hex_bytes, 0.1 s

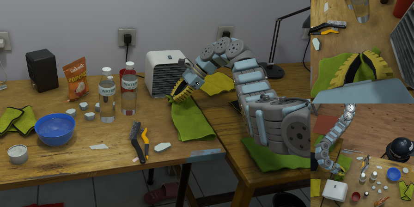R 127 655 1018, -59 79 -18, -29 -1 96, 5. Base. Camera 1471, 4 56 83, 100 -7 0

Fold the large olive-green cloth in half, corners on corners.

7FA8007FA800800800EEB800800800
